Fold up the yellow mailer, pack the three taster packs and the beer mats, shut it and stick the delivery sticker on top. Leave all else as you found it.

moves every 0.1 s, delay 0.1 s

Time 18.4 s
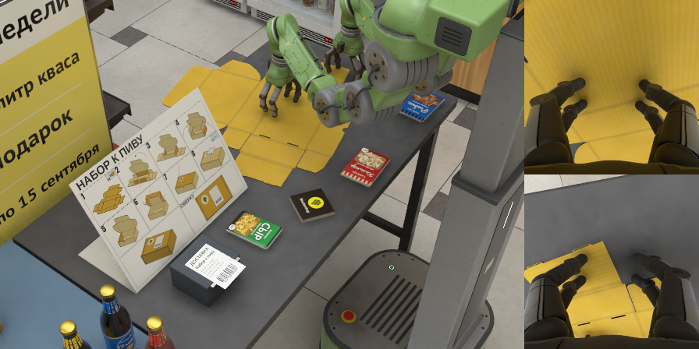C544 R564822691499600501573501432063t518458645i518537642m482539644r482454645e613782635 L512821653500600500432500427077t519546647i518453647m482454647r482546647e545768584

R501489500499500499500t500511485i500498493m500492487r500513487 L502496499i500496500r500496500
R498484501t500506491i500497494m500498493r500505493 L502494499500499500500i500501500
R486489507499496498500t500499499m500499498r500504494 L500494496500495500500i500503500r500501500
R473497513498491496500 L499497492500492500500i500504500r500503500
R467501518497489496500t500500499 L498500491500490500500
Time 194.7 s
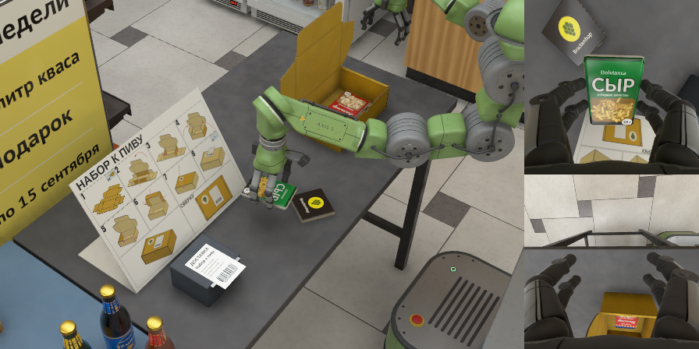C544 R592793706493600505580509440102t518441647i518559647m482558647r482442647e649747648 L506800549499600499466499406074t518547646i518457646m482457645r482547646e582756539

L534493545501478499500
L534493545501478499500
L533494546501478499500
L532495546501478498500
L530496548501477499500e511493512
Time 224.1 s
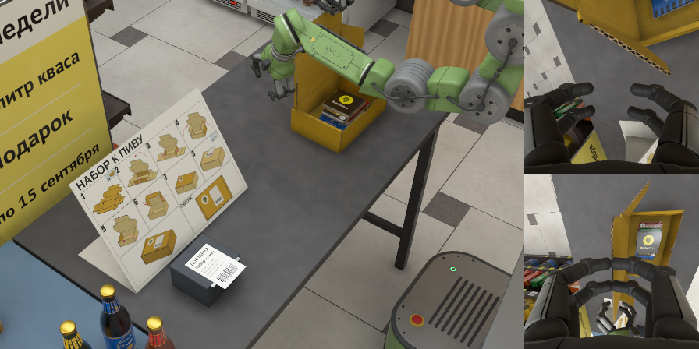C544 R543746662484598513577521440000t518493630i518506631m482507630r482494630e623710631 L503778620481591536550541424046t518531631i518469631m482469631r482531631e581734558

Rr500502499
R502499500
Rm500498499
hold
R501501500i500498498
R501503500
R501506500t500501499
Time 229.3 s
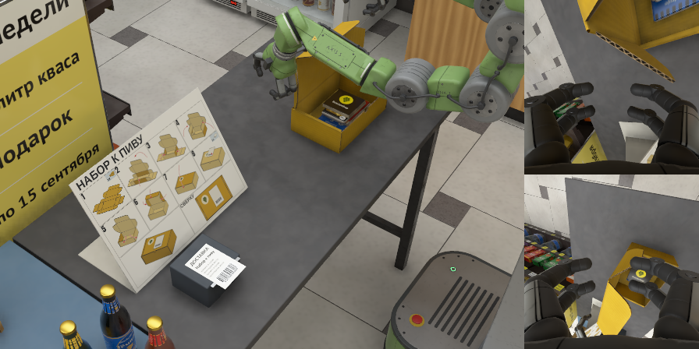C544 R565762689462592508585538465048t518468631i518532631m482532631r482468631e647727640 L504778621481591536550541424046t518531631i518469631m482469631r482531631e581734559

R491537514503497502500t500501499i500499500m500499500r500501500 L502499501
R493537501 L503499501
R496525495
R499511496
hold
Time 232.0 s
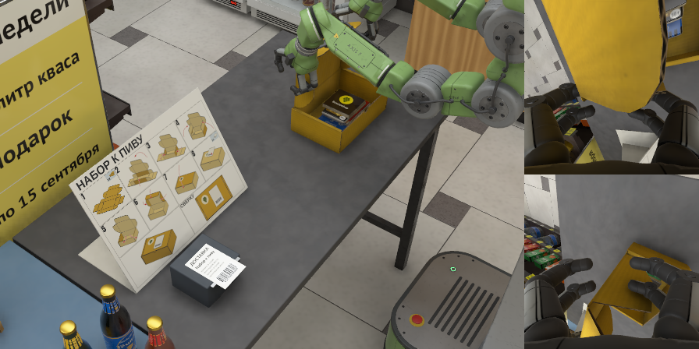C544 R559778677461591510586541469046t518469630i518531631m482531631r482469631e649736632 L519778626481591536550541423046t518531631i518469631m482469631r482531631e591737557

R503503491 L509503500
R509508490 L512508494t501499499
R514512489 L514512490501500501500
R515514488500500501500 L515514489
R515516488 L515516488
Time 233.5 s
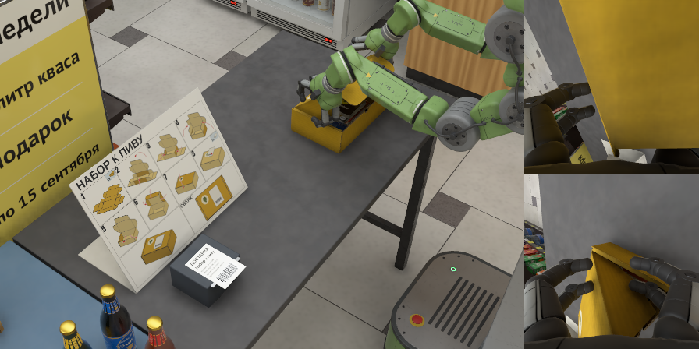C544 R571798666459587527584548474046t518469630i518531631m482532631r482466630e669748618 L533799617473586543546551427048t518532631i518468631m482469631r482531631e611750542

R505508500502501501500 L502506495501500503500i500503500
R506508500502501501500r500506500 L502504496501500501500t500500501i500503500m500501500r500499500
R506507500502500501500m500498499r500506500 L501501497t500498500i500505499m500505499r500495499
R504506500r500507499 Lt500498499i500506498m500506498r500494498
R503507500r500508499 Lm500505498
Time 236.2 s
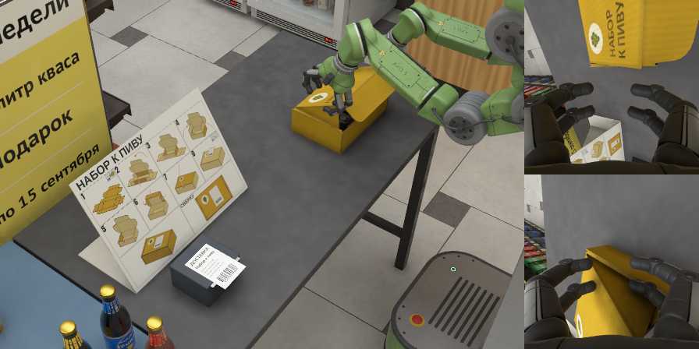C544 R573801666457585530583550475046t518469630i518531631m482531631r482470630e671749617 L539779608472593524567536435046t518531630i518469631m482469631r482531630e611741544

Rm500500501 L536491528497493494500e499492513
Rm500500501r500507498 L539498528500495497500e506499506
Rm500500499 L539504525503498502500
Rm500500499 L538510521506500507500
L535514518509500511500
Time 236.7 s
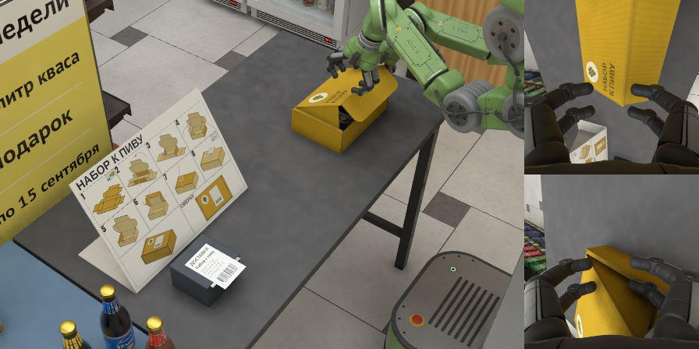C544 R573801666457585530583550475046t518469630i518531631m482531631r482470629e671750617 L558777621473594521574534442046t518531630i518469631m482469631r482531630e616741545

Rm500500501r500506499 L526520512509500511500
L514528505506501507500
Rr500506499 L505530501505501505500
Rm500501501r500506499 L499525501505500505500
L496516503505500506500
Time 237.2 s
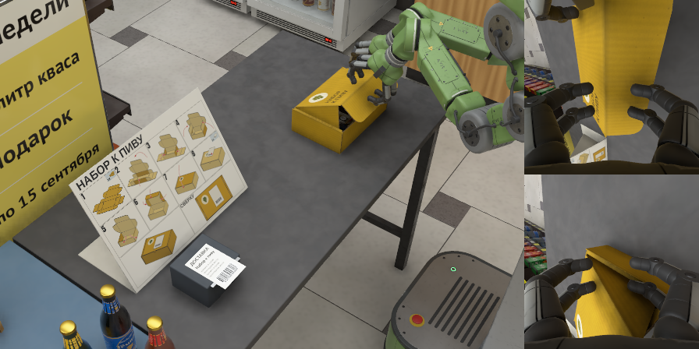C544 R573801666457585530582551475046t518469630i518531631m482530630r482470630e671750617 L567790626459586532567552447046t518531630i518469631m482469631r482531630e621748535

L494508505506501508500
Rm500502501r500505499 L493503506506501508500
L492501506506500507500
Rr500504500 L492503506505500505500
L494508505503500504500
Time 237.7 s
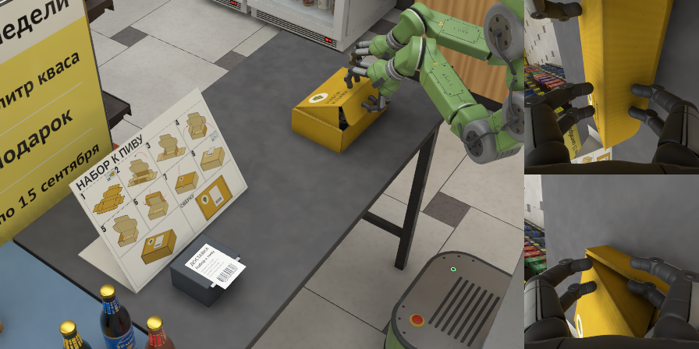C544 R573801666457585530583551475046t518469630i518531631m482530630r482470630e671750617 L563793628449576540560565453047t518532630i518469631m482469631r482533630e623750532

Rm500503502 L497511503t500500501
L499512501r500499501
Rr500503499 L501512499
Rm500504501 L502511499
Rr500502499 L503511497498500498500
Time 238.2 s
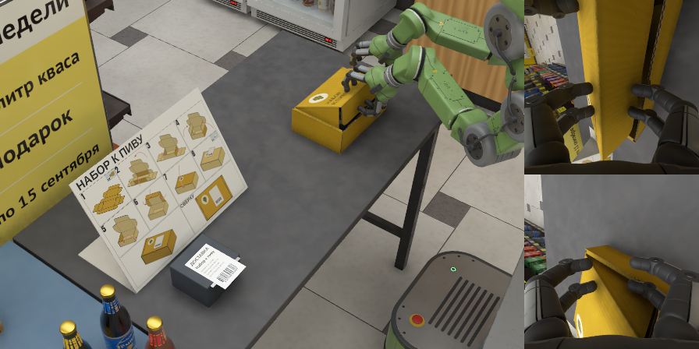C544 R574801666457585530583550475046t518469630i518531631m482529631r482472630e671750617 L563798629447574542558567454048t518532631i518468631m482468631r482531631e623752531

Rr500498500 L506510495495500493500t501499500
Rm500505501r500496501 L508511494492500490500
Rm500506501 L508514494492500490500
L508516493493500491500i500504499m500504499r500500499
L508516493494500492500t499500500
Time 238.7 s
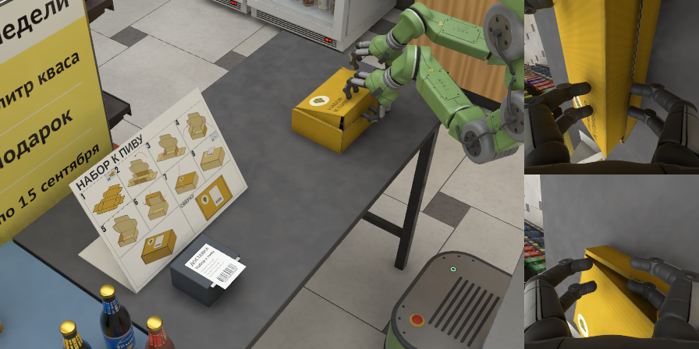C544 R573801666458586530583550475046t518469630i518531631m482530631r482470631e671750617 L566803626457584534566554448049t519531631i518465631m482466631r482531631e622751534

L507515495495500494500i500505499m500505499
L505512496496500495500
L502508498497500496500i500503499
L500505499m500502500
R501502499 L500500499i500502500
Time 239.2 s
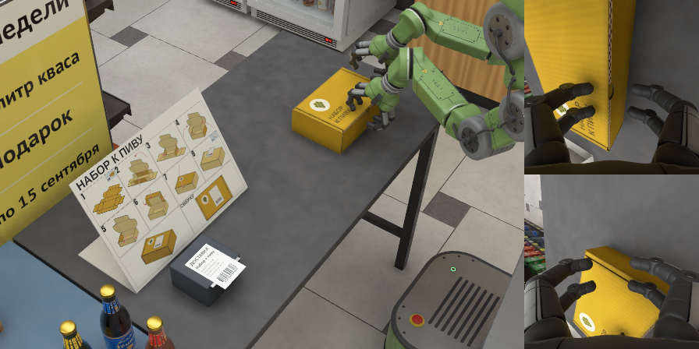C544 R574801666457585530583550475046t518469630i518531631m482530630r482469631e671750617 L569810624465590527571544445045t518531631i518470630m482470630r482531630e621751537

R501496499 L500492499
R504486503m500505502 L500480500i500499501
R508473510 L501469500499500498500m500498500
R510473511m500498499 L502470499498500497500i500498500
R506483507m500497499 L501482499
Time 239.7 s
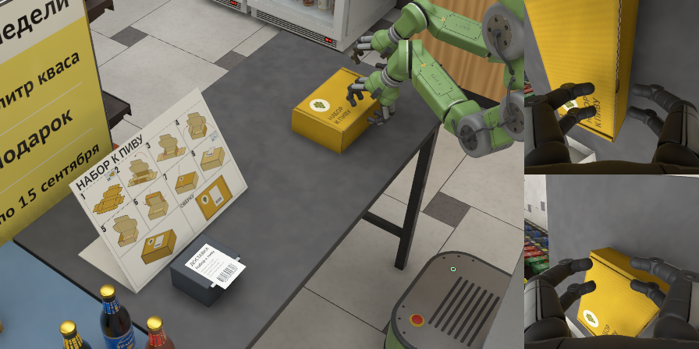C544 R576793669457585530582551475046t518469630i518531631m482535632r482469631e672748617 L569801624467591527571542444045t518531631i518470631m482470630r482531630e620748537

R502493503m500497499 L500494500i500499500
hold
hold
L501499499
hold
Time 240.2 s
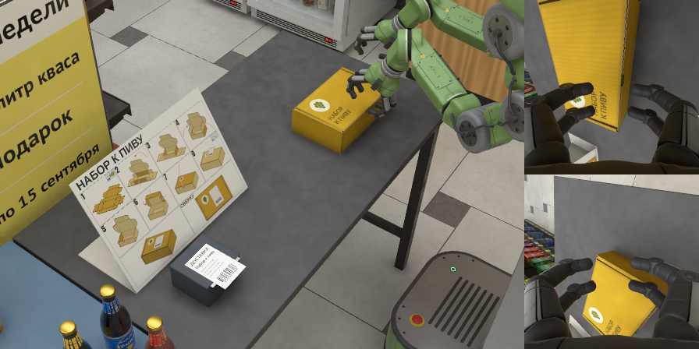C544 R576791670457585530583551475046t518469630i518531631m482532631r482469631e672748617 L568798624468591525572541444046t518531631i518469630m482469630r482531630e620747538

R506500508497502498500 L490496496i500502500m500502500r500498500
R513501525493507494500 L469491492500500501500t500498500i500506499m500505499r500494499
R517501537490510490500 L454486489501500501500t500500499i500499500m500500501r500500501
R517501541489510489500 L449485488501500502500i500498500r500502500
R518501541488510489500 L449485487t500501500
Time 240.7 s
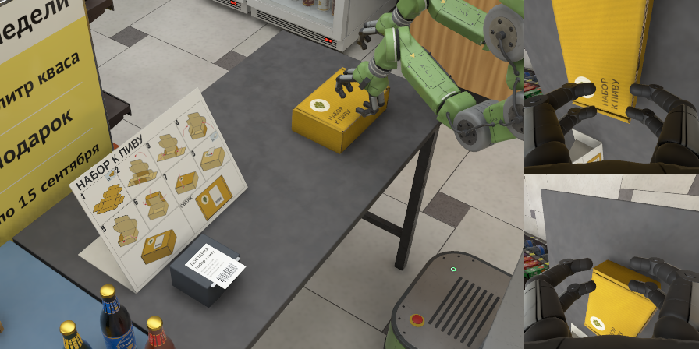C544 R582792681468592524584539462046t518469630i518531631m482531631r482469631e664744625 L554794621467591527571542444043t518530630i518471630m482471630r482529631e616747542

R519501540488511488500 L451485486501499502500m500499500r500501500
R520500539489511488500 L452485483
R520500539489510489500 L452487477501499502500
R516500531492508492500 L454490470
R508499514496504496500 L459494463501500502500
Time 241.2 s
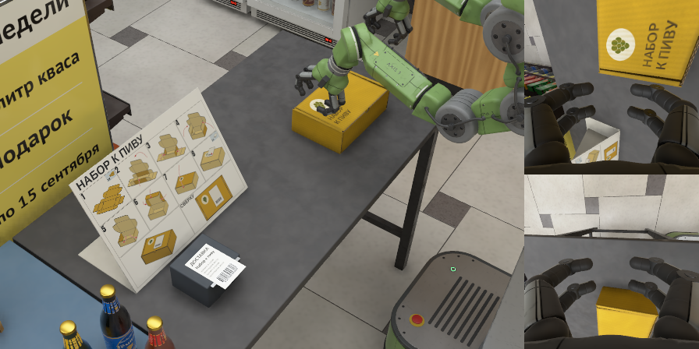C544 R593793703491599507579512440046t518469630i518531631m482531631r482469631e652734644 L527787612465590528571544445046t518531631i518469630m482469631r482531631e607745546

R502499502500501498500 L468496462501500503500
L480498466
L487499471
L489500474500499501500
R501500500 L490500474
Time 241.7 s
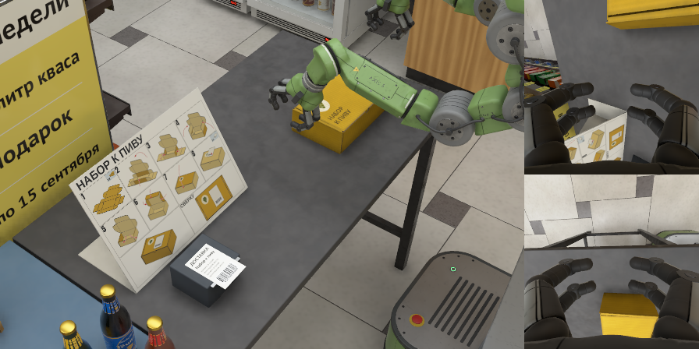C544 R594793704493600506579509439046t518469630i518531631m482531631r482469631e651734645 L513785594463588529570547446046t518531631i518469630m482469631r482531631e604745542

L491500472500499501500
L492499471
L493499470
L493499469501500501500
L493499469
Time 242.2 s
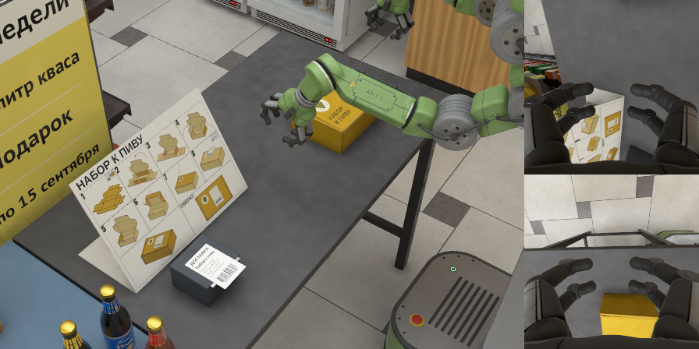C544 R594793705493600506579509439046t518469630i518531631m482531631r482469631e651734645 L508785579462588529570548446046t518531631i518469630m482469631r482531631e605745539

L494499469
L494500470500500501500
L495500470
L497499469500499501500
L498499468
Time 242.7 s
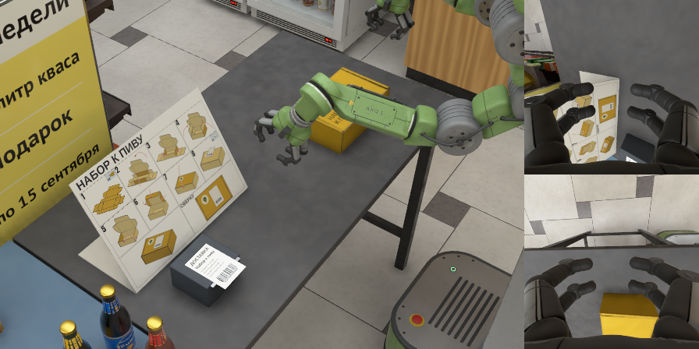C544 R594793704493600506579509439046t518469630i518531631m482531631r482469631e651734645 L504785563461587530569550447046t518531631i518469630m482469631r482531631e605745535

L498500469
L499499470500500501500
L501499470
L502499470
L502500470
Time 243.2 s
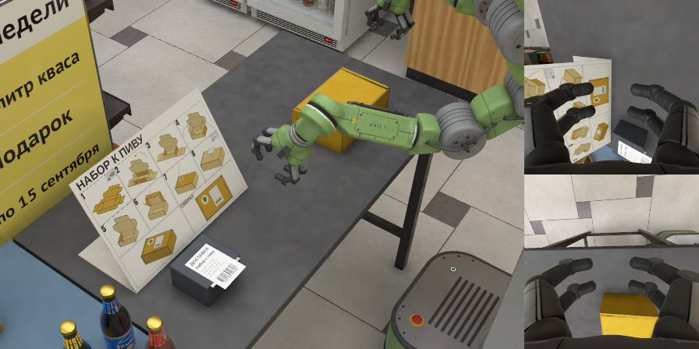C544 R594793704493600506579509439046t518469630i518531631m482531631r482469631e651734645 L503785546460586531568551448046t518531631i518469630m482469631r482531631e604745532

L503500465501499501500
L505499455
L507499449501500501500
R501499499 L510499450501500501500
L509499451500500501500
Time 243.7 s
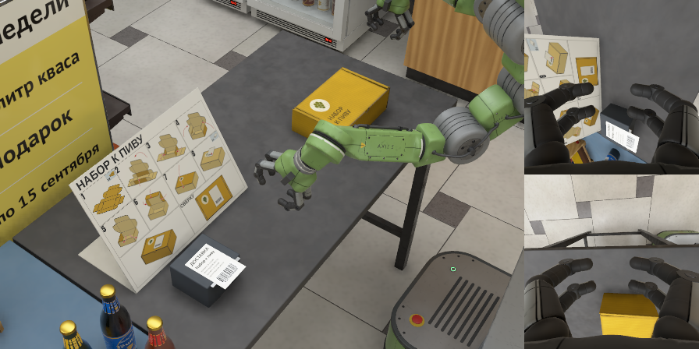C544 R594793704493600506579509439046t518469630i518531631m482531631r482469631e651734645 L505785524458585532568553449046t518531631i518469630m482469631r482531631e604745527

L502499450500499501500
L494501449500499501500
L489503448500499501500
L485505449500499502500
L481508451501500502500
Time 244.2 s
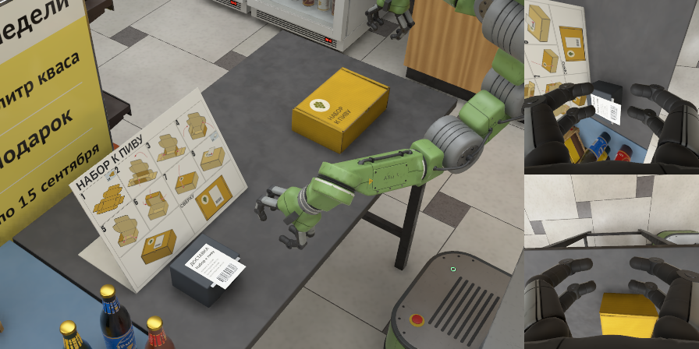C544 R594793704493600506579509439046t518469630i518531631m482531631r482469631e651734645 L503786496456583533567555450046t518531631i518469630m482469631r482531631e594742515

L478512453
L476514454500499501500
L479517467
L487520487
L493522502
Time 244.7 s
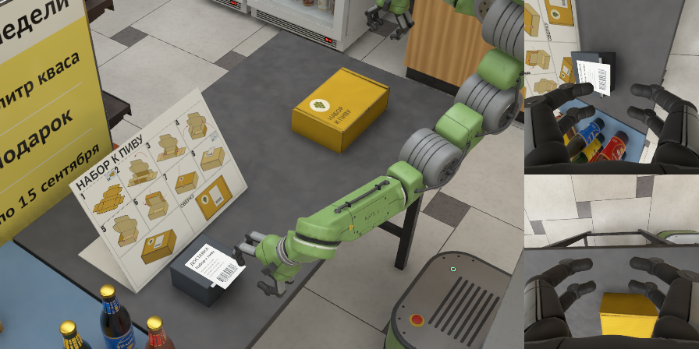C544 R594793704493600506579509439046t518469630i518531631m482531631r482469631e651734645 L491794475455582536566558451046t518531631i518469630m482469631r482531631e579735500

L495522507
L495522507499499501500
L495521506
L496516503
L498508502
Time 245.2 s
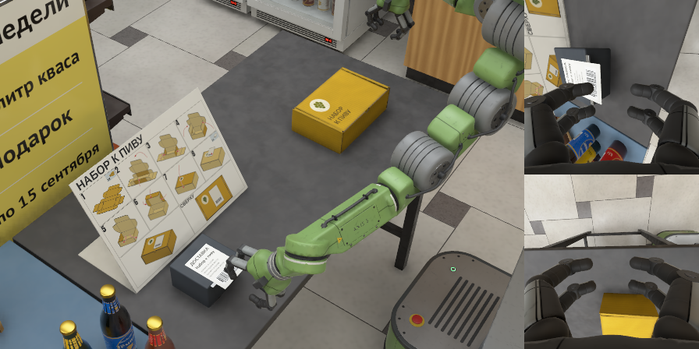C544 R594793704493600506579509439046t518469630i518531631m482531631r482469631e651734645 L488807477454582535566557451046t518531631i518469630m482469631r482531631e577737500

L500501501
L502500501
hold
hold
hold
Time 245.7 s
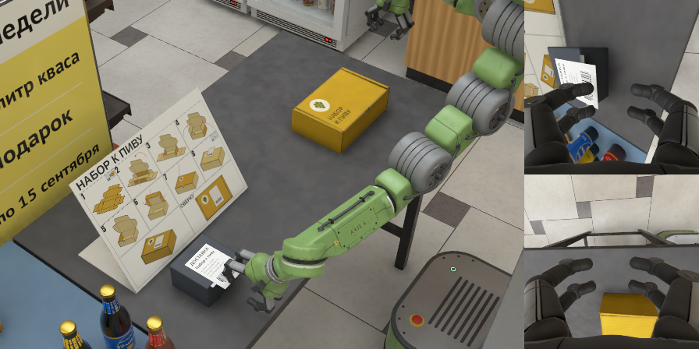C544 R594793704493600506579509439046t518469630i518531631m482531631r482469631e651734645 L487808477454582534566558451046t518531631i518469630m482469631r482531631e577737500

hold
hold
R501500501
R501501501
hold
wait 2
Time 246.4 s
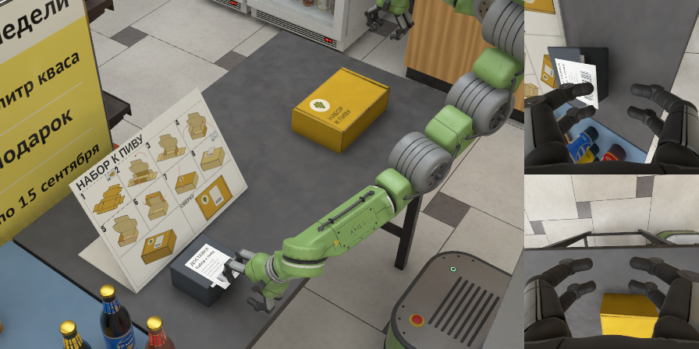C544 R594793704494600506579509439046t518469630i518531631m482531631r482469631e651734645 L487808477454582534566557451046t518531631i518469630m482469631r482531631e577737500

L493499509500501500500t500496500i500505500m500506500r500494500
L484499517500502500500t500490500i500511500m500511500r500489500
L479499519t500487500i500512500m500512500r500488500
L480498517t500490500i500510500m500505500r500493500
L488496511t500494500i500505500m500505500r500495500
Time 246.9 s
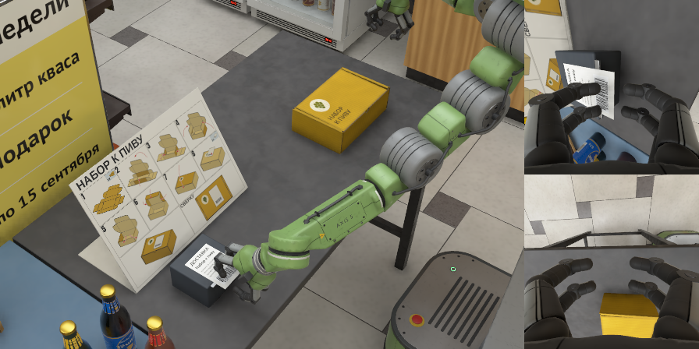C544 R593793704494600506579509439046t518469630i518531631m482531631r482469631e651734645 L479808485455582535565557450022t518518631i518481630m482480631r482519631e570734502

L497494504t500506499i500502499m500503499r500497499
L502493500t500501497i500509496m500512495r500490495
L502492499t500498500i500501500m500502500r500499500
L502494500t500496500i500503499m500503499r500496499
L501495501t500492497i500509496m500508496r500491496
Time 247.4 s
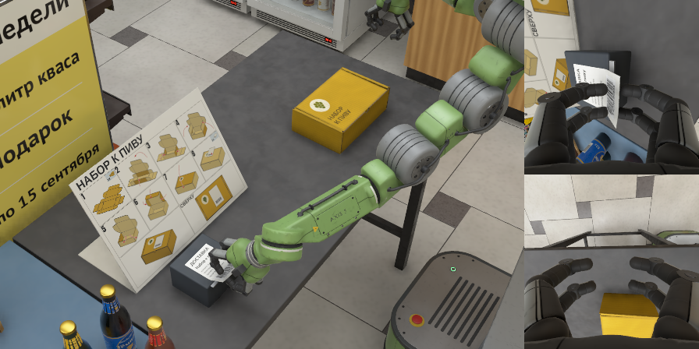C544 R594793704493600506579509439046t518469630i518531631m482531631r482469631e651734645 L478805486455582535565557450015t518517630i518486629m482487629r482514629e570734502

Lt500499500i500500501m500499501r500500501
Lt500501502i500495503m500495503r500505503
hold
hold
hold
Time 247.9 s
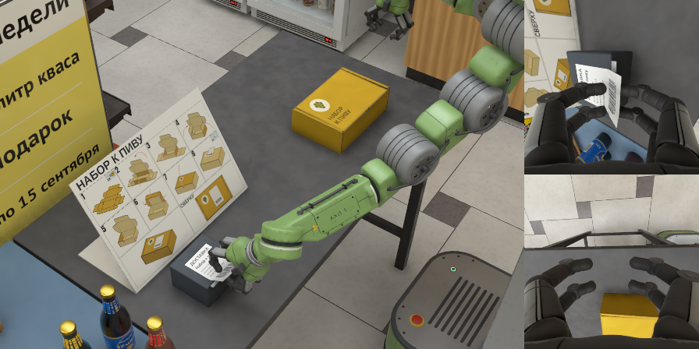C544 R594793704494600506579509439046t518469630i518531631m482531631r482469631e651734645 L478805486455582535565557450015t518516631i518485630m482485631r482515630e570734503

Lr500501500
L502498500
hold
hold
hold
L502498500t500494500i500505500m500505500r500495500
